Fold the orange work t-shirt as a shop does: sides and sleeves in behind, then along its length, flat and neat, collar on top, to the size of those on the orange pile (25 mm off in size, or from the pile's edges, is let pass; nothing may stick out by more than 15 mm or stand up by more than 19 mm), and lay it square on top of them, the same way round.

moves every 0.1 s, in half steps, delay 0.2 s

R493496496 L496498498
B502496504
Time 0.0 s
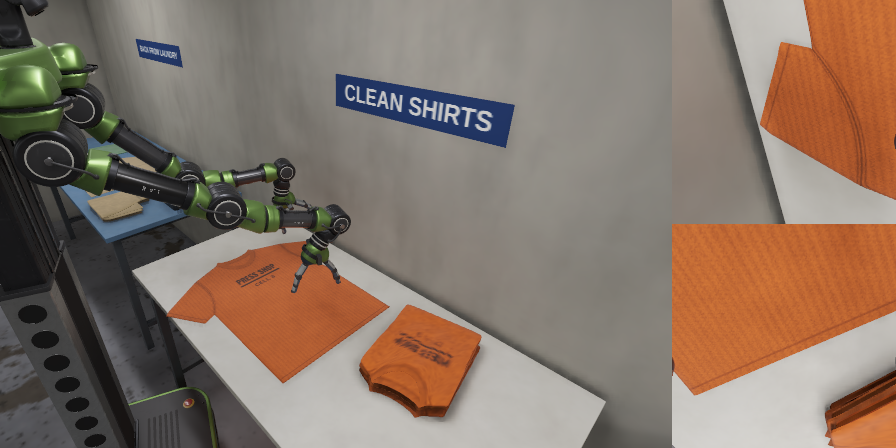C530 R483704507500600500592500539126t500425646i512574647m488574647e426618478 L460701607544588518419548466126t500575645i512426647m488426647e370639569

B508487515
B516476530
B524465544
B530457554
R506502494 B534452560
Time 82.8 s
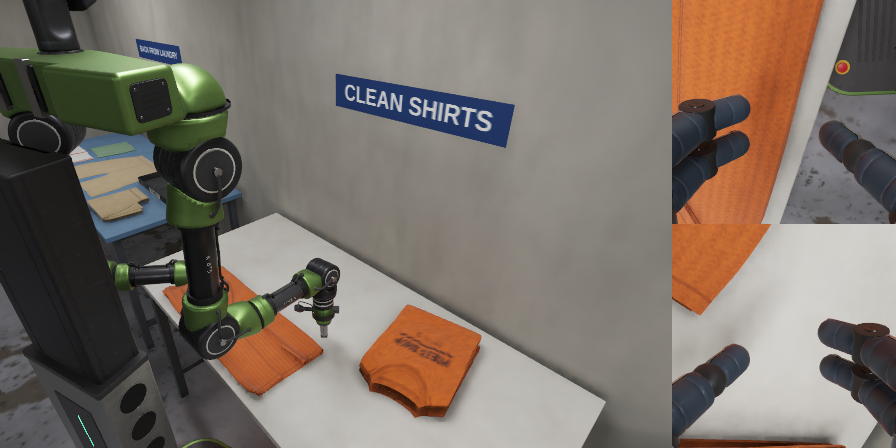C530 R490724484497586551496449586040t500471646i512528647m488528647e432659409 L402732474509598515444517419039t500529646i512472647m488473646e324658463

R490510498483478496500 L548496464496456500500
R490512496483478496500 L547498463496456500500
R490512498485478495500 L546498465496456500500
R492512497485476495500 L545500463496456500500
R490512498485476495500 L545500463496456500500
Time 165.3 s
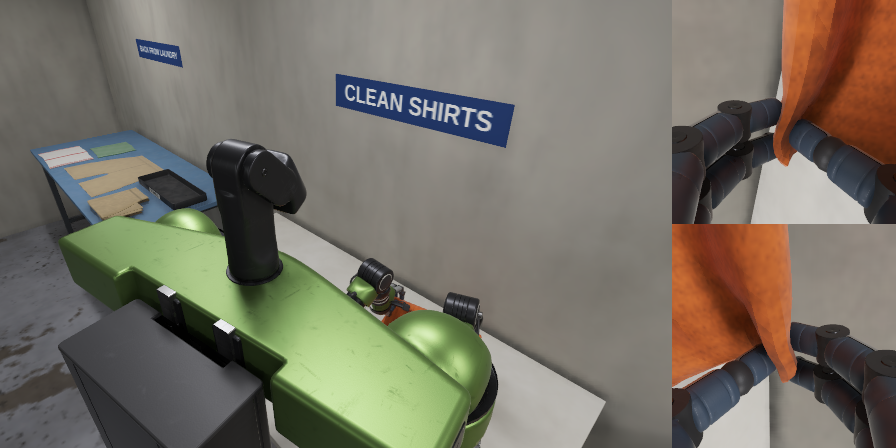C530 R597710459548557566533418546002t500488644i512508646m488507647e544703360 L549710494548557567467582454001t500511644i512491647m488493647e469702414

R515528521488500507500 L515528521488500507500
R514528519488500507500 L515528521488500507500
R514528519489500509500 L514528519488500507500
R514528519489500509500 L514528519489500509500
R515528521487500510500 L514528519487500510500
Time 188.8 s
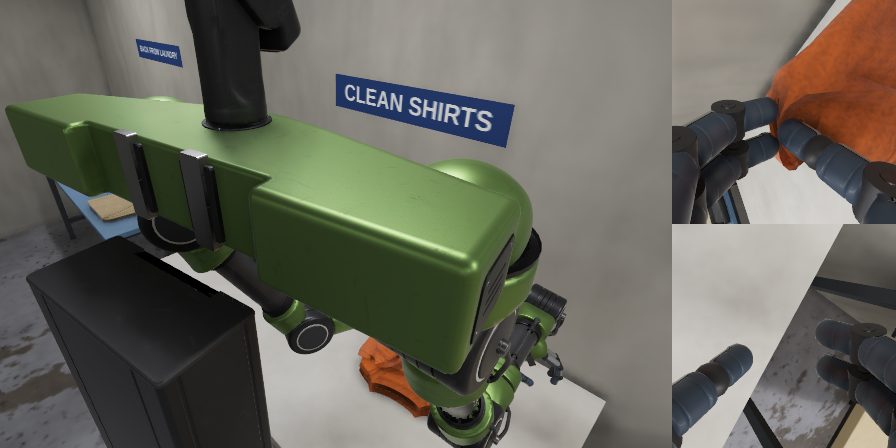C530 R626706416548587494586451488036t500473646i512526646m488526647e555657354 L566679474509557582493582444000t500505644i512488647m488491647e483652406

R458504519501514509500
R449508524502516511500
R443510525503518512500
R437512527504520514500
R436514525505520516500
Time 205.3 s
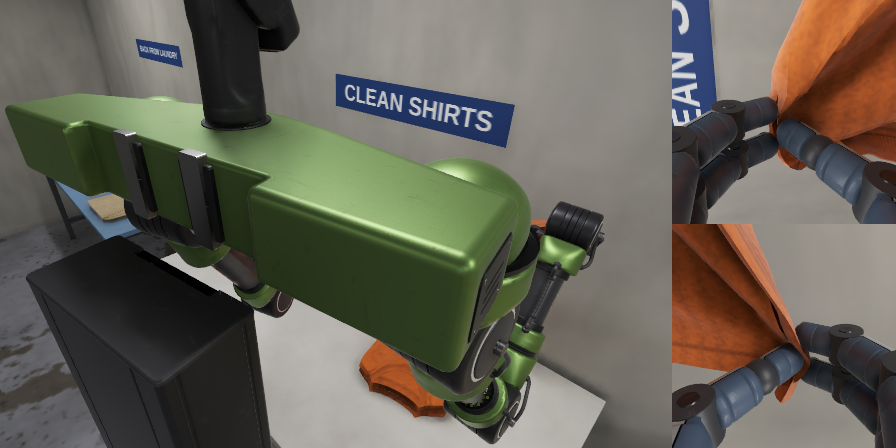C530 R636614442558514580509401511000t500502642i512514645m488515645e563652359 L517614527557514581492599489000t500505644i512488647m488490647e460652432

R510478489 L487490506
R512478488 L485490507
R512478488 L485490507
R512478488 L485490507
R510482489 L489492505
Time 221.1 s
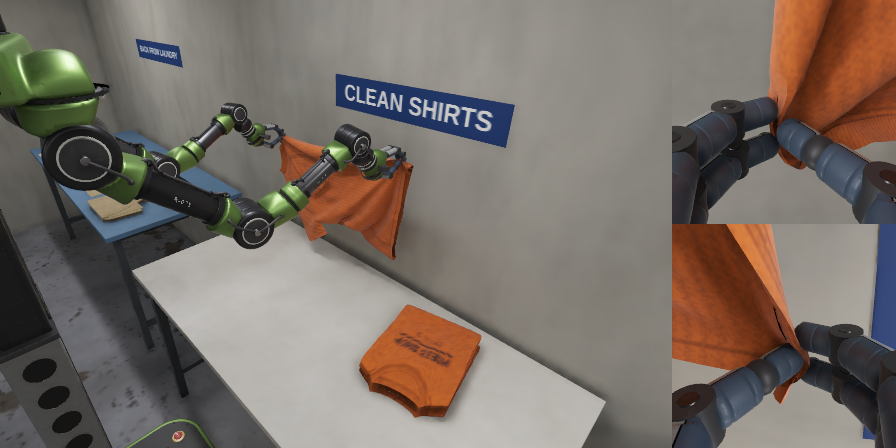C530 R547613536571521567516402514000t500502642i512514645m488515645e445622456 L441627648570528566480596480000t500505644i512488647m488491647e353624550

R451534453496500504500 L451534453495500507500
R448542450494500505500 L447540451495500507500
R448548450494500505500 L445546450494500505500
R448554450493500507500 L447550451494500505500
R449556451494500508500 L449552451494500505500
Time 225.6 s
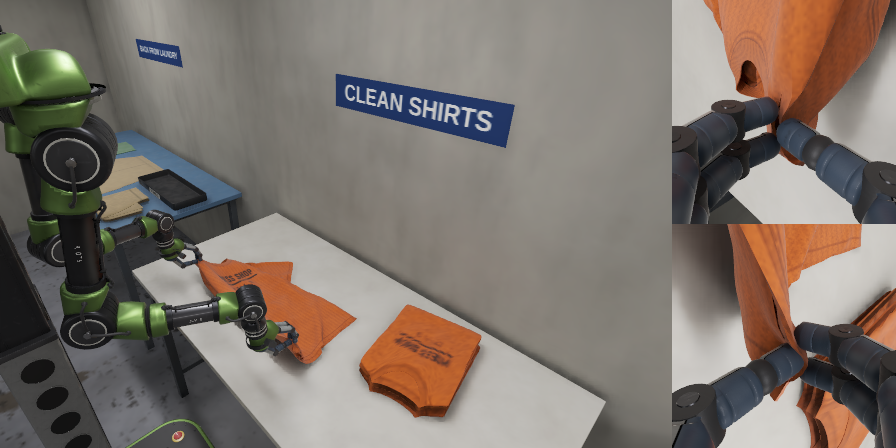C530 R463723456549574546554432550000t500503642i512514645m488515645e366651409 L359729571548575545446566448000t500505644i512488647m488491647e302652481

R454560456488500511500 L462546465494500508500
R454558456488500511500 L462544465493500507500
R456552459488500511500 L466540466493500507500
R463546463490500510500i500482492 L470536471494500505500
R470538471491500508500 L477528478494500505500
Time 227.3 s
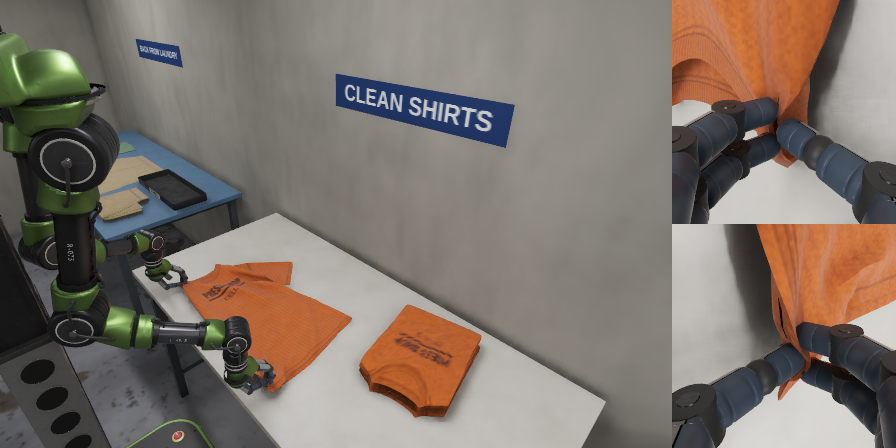C530 R448743441539585536562447558000t500503641i512514645m488515645e362650410 L347744559540583539440556443000t500505644i512488647m488491647e301651477

hold
L500500500
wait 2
R499502496t500514491i500485494m500486495
R497506494t500496499i500497498m500497498
R496510490t500476504i500510501m500509501
R496512490t500473504i500515501m500514502
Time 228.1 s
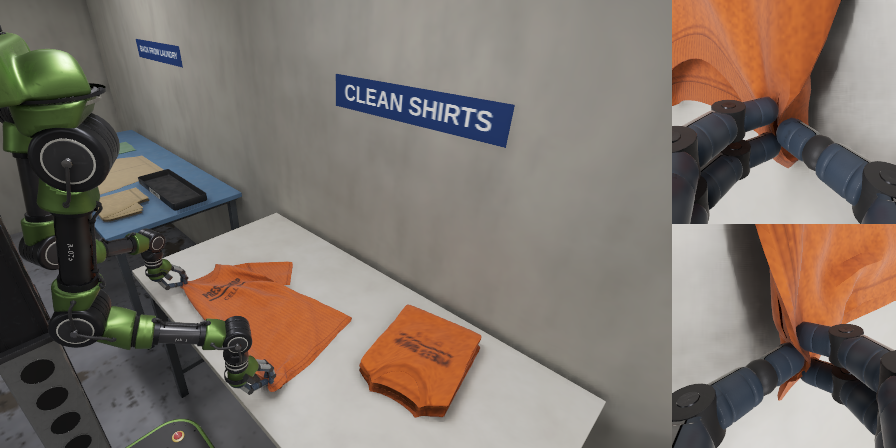C530 R448744441539585536562447558000t500502642i512514645m488515645e362650410 L347744559540583539440556443000t500505644i512488647m488491647e301651477

R498512489t500472503i500516502m500515502
R496510490t500485501i500509501m500508501
Ri500503500
R499502496
hold
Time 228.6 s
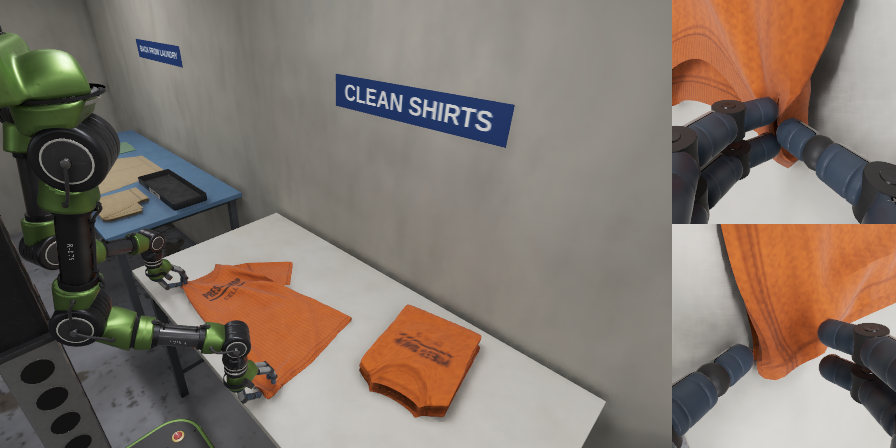C530 R447746439539585536562447558041t500471645i512529647m488529647e362650410 L347744559540583539440556443000t500505644i512488647m488491647e301651477

hold
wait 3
R505500493
R510498485
R521496472500500503500
R530492464
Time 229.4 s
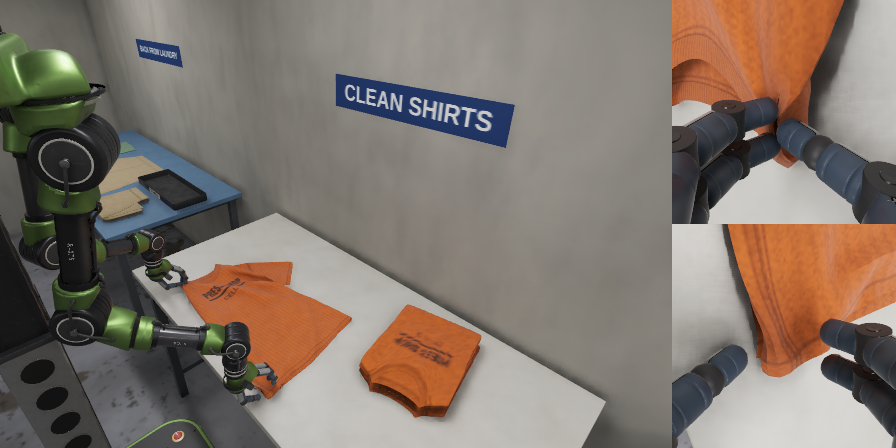C530 R448746438539585536561447558042t500470646i512529646m488529647e362650411 L347744559540583539440556443000t500505644i512488647m488491647e301651477

R533488462496500504500
R530484467494500505500
R525474474491500508500
R521462481490502510500
R516448485487502512500
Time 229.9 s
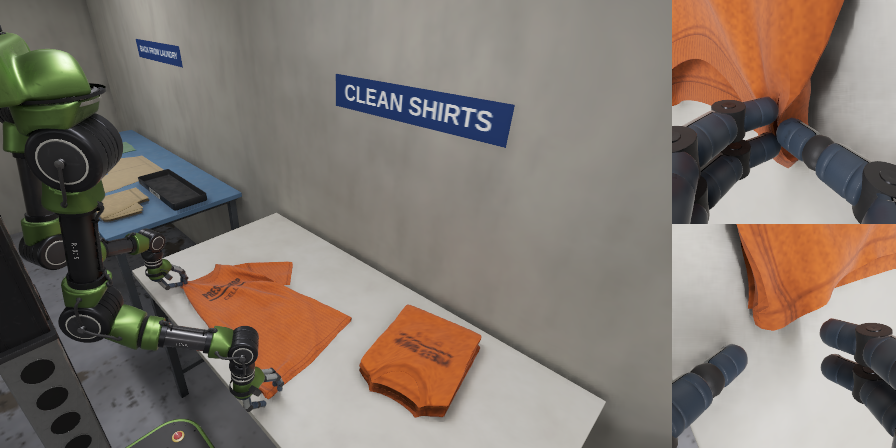C530 R454744432536587534563450560042t500470646i512529646m488529647e367652414 L347744559540583539440556443000t500505644i512488647m488491647e301651477

R513440491487500512500
R509444495490500512500
R506458497493500510500
R503476500494500505500
R501488499497500503500
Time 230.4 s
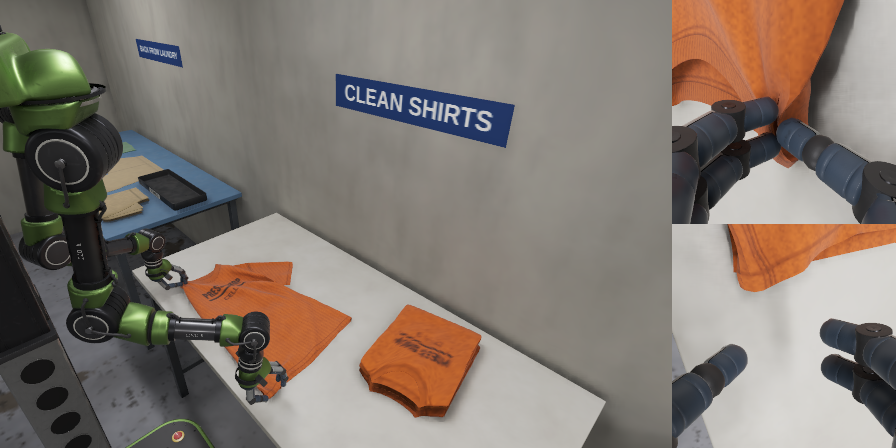C530 R456733430529592527567461563042t500470646i512529646m488529647e370652414 L347744559540583539440556443000t500505644i512488647m488491647e301651477

hold
hold
hold
R500500500500498500500t500504500i500496500m500496500
R500500500500496500500t500505500m500495500
R500500500500494500500t500505500i500496500m500495500
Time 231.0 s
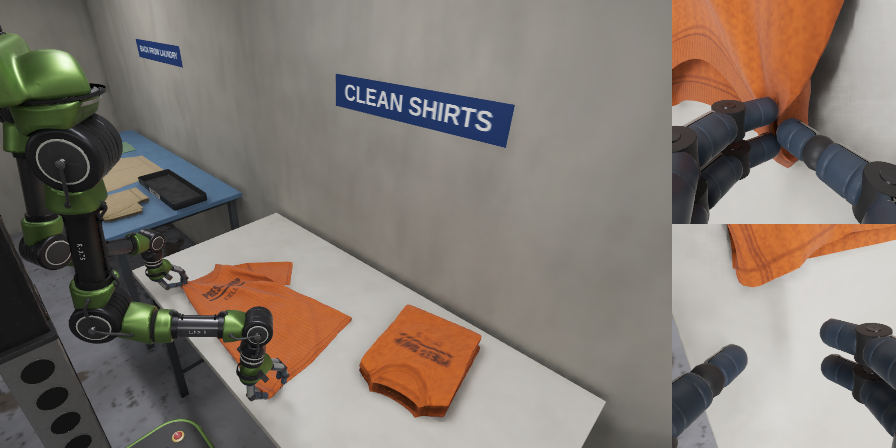C530 R457732430528593526568462563042t500470646i512529646m488529647e371652414 L347744559540583539440556443000t500505644i512488647m488491647e301651477

R500500497501490499500t500504500i500496500m500496500
R500500497501486499500t500507498i500495499m500495499
R500500497503482497500t500502500i500498500m500498500
R503500497503476497500t500506498i500496499m500495499
R503502497503472497500t500498501i500500501m500501501
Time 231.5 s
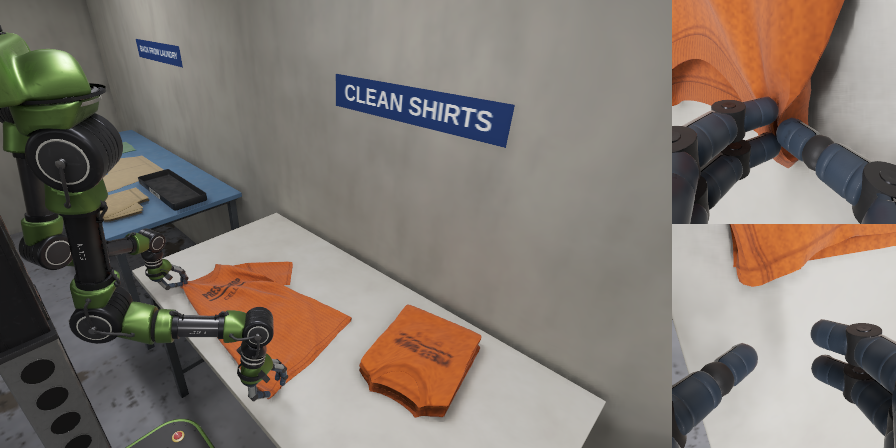C530 R457732429526592528563462567027t500478645i512522646m488522646e371652414 L347744559540583539440556443000t500505644i512488647m488491647e301651477

R506502497503468497500
R506504497504466496500
R504504499506462497500m500501500
R503504497506462497500
R504504499507460496500
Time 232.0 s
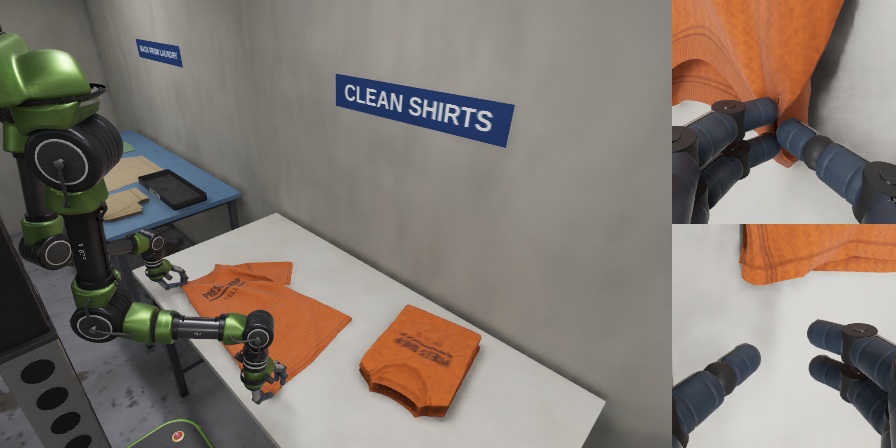C530 R458733429521591536547459578028t500477646i512522647m488522647e372652415 L347744559540583539440556443000t500505644i512488647m488491647e301651477

R504506499507462496500
R504506499507462496500
R503508500506462497500
R504506499507462499500
R503508500507460499500
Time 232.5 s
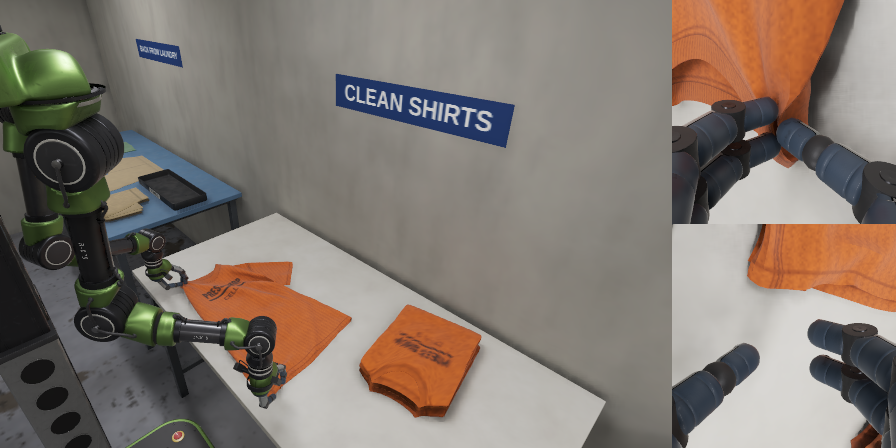C530 R459734429512589545524454585028t500477646i512522647m488522647e373653416 L347744559540583539440556443000t500505644i512488647m488491647e301651477

R503508500507460499500
R503508500507462499500
R504508502508462500500
R504508502508462500500
R503510503508462500500
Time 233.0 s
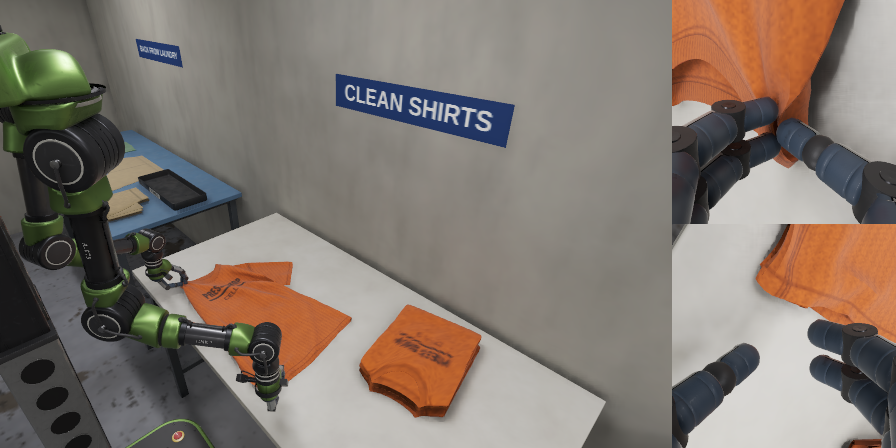C530 R459736430499586551500449586028t500477646i512522647m488522647e378653417 L347744559540583539440556443000t500505644i512488647m488491647e301651477

R503512503508462500500
R501512504510462502500
R501514504510462502500
R501514504508462503500
R500514506508462503500
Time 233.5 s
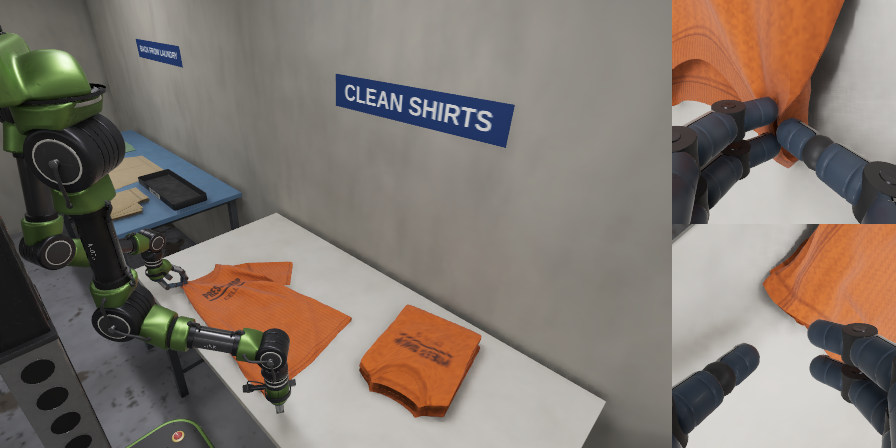C530 R460738431484583554478444580028t500477646i512522647m488522647e384654417 L347744559540583539440556443000t500505644i512488647m488491647e301651477

R500514506508464503500
R500514506508468503500
R500512503507472505500
R498510504506476503500
R500508503504480502500
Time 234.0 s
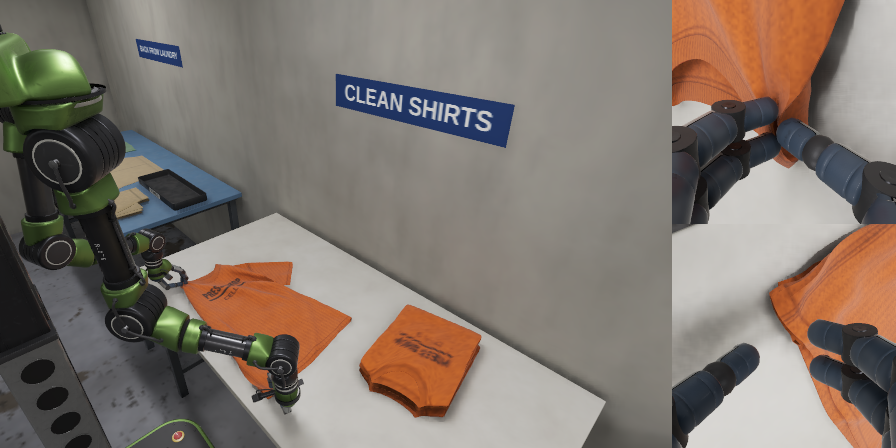C530 R460741432469579553460438568028t500477646i512522647m488522647e391653416 L347744559540583539440556443000t500505644i512488647m488491647e301651477

R500506503504484502500
R499504501
R499502501501492501500
hold
hold
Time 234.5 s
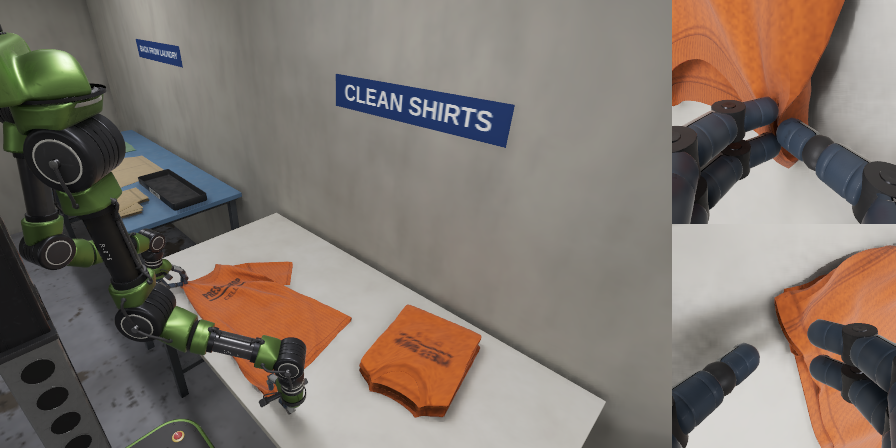C530 R460743432461577551454436561028t500477646i512522647m488522647e395653416 L347744559540583539440556443000t500505644i512488647m488491647e301651477

hold
R497502500
R497506503500498500500
R495512507500496500500
R492516512500494500500
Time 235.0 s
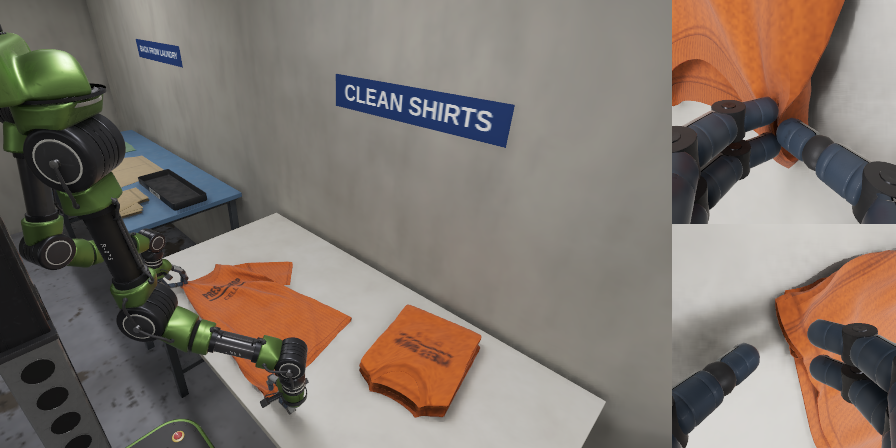C530 R460743433460576550453436560028t500477646i512522647m488522647e395653416 L347744559540583539440556443000t500505644i512488647m488491647e301651477

R490514515500492500500
R485510516500490500500
R482506519501490499500
R478504520501492499500
R477500522
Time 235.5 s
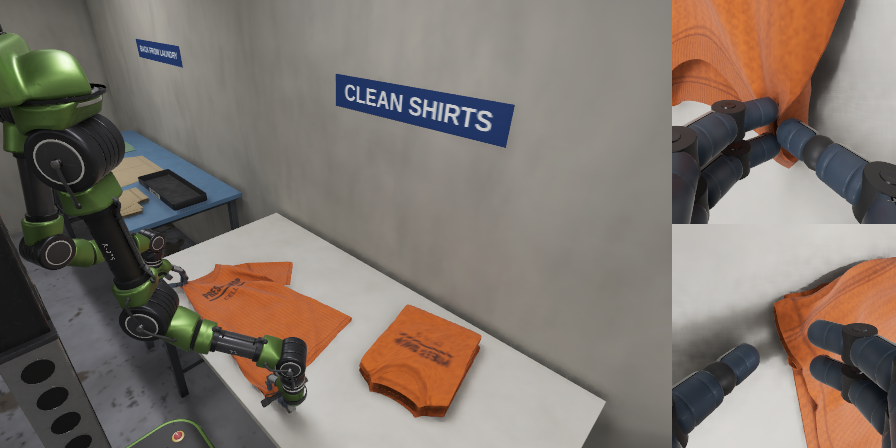C530 R458746436457576548449435557028t500477646i512522647m488522647e396653417 L347744559540583539440556443000t500505644i512488647m488491647e301651477

R477500522500496500500
R478498520
R479498519
R483498513
R487500509
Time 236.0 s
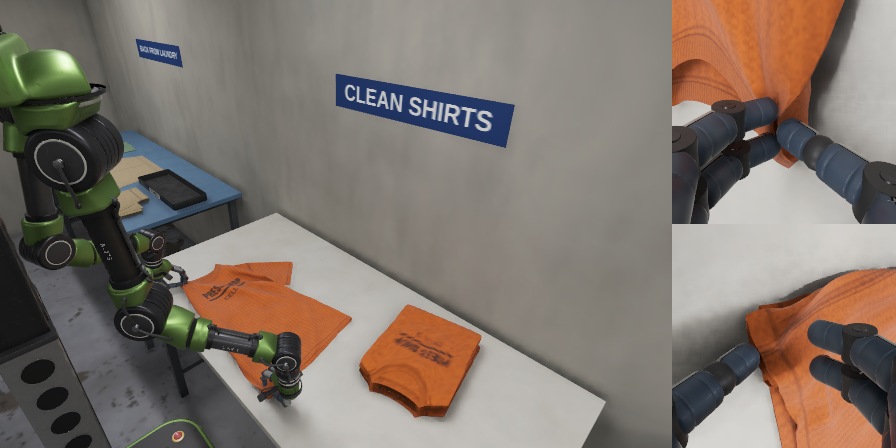C530 R454746440456577547447436556028t500477646i512522647m488522647e392653417 L347744559540583539440556443000t500505644i512488647m488491647e301651477

R491500505
hold
hold
hold
R497498500495500494500
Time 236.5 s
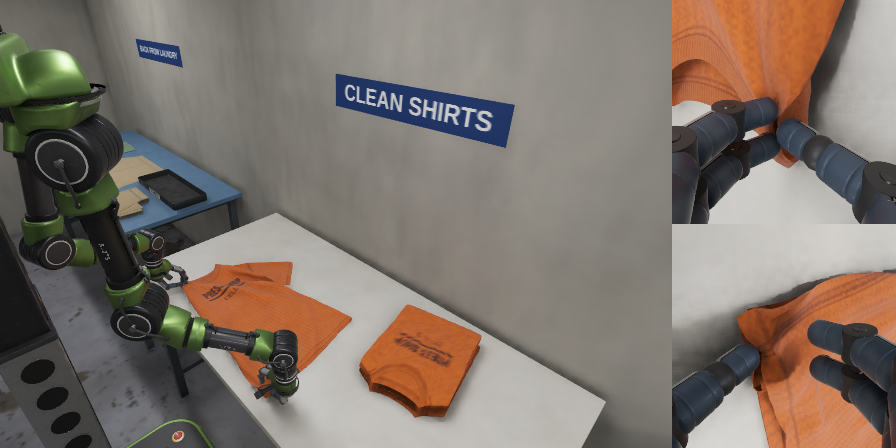C530 R452746441455576547448435556028t500477646i512522647m488522647e391653417 L347744559540583539440556443000t500505644i512488647m488491647e301651477

R496500501489500488500
R491500503481500482500
R490502504474500475500
R490502504470500471500
R490502504469500469500
R491502505473500473500
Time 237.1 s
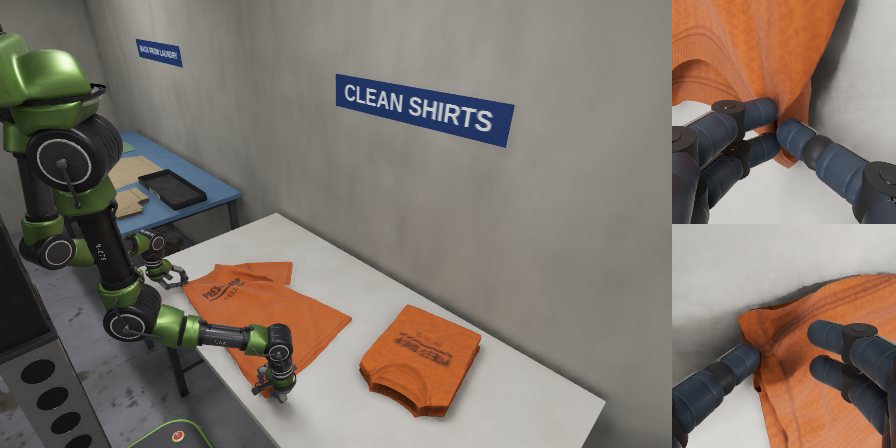C530 R451747442464585538442448562028t500477646i512522647m488522647e383654416 L347744559540583539440556443000t500505644i512488647m488491647e301651477

R493502504480500478500
hold
hold
hold
R500498500499500499500
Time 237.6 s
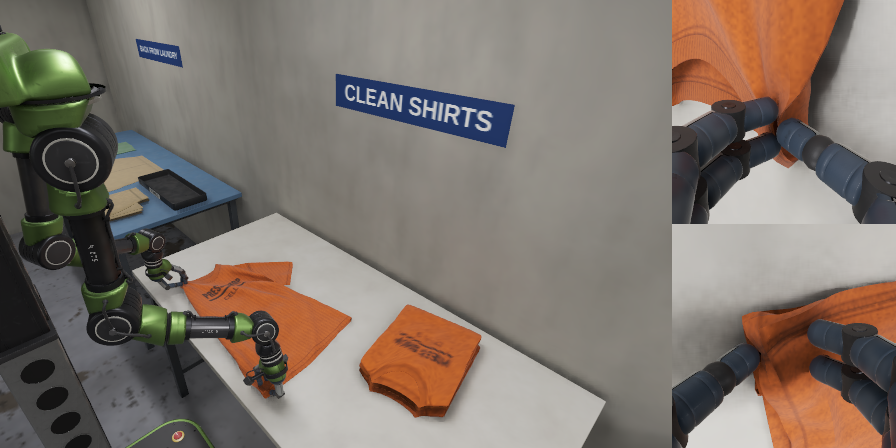C530 R450748442478595523435468569028t500477646i512522647m488522647e378653413 L347744559540583539440556443000t500505644i512488647m488491647e301651477

hold
hold
R499500499
Rt500505500i500494500m500495500
hold
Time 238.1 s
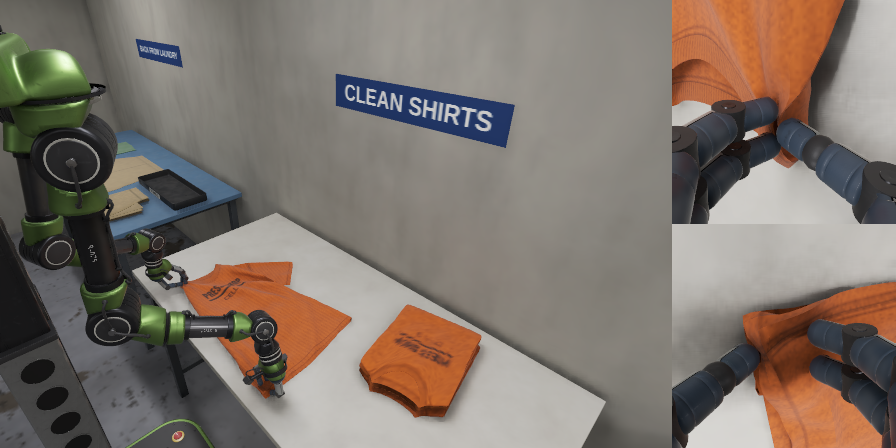C530 R450748442479595522435469569028t500477646i512522647m488522647e378653413 L347744559540583539440556443000t500505644i512488647m488491647e301651477

Rt500505500i500494500m500495500
Rt500505500i500494500m500495500
Rt500505500i500494500m500495500
Rt500505500i500494500m500495500
Rt500505500i500494500m500494500
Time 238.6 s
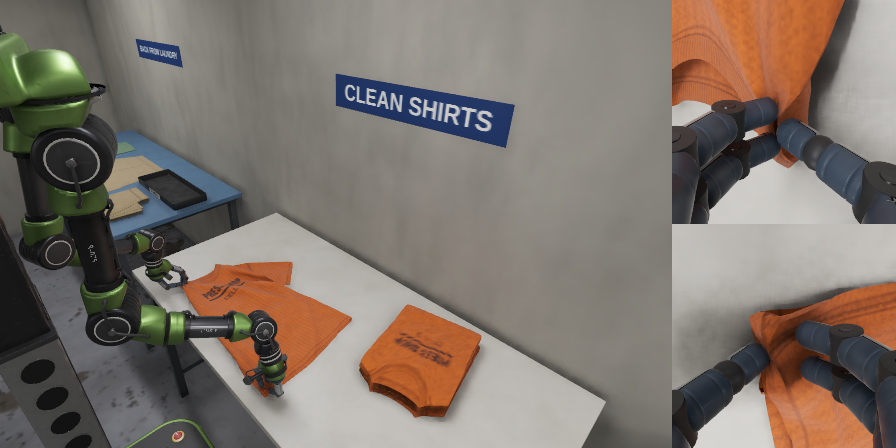C530 R450748442479595522435469569013t500484646i512513647m488515647e378653413 L347744559540583539440556443000t500505644i512488647m488491647e301651477

Rt500505500i500494500m500494500
Rt500506500i500494500m500494500
Rt500506500i500494500m500494500
Rt500506499i500493499m500494499
Rt500507499m500493499
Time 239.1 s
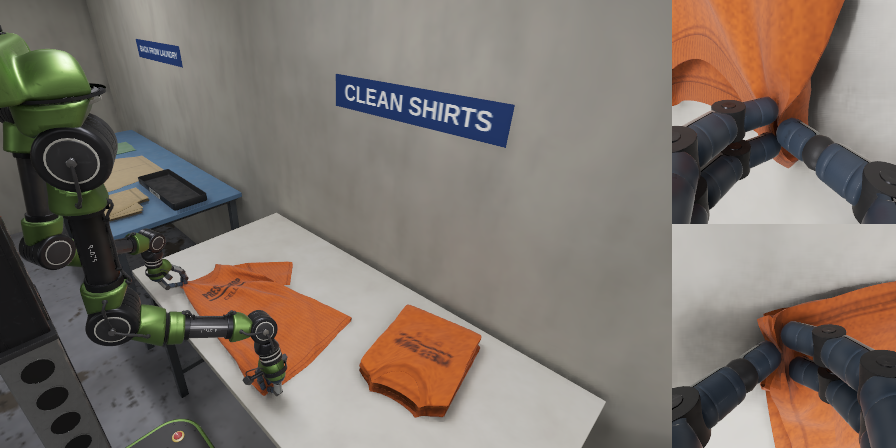C530 R450748442479595522435469569000t500491646i512506648m488509648e378653413 L347744559540583539440556443000t500505644i512488647m488491647e301651477

Rt500504498i500496498m500496498
Rt500514493i500488494m500489495
Rt500523487i500480490m500481491
Rt500529482i500475486m500477487
hold
R500500497
Ri500477487
hold
R500498497
hold
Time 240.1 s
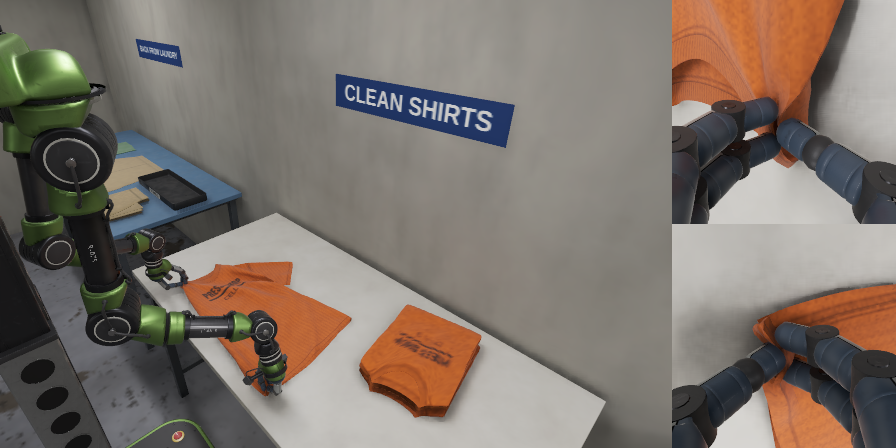C530 R450748442479595523435469569000t500494645i512504647m488504647e378653413 L347744559540583539440556443000t500505644i512488647m488491647e301651477

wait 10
R500494497501502501500
R500486497503504503500
R500474494504504504500
R499464493507506505500
R499458493508508506500m500479488
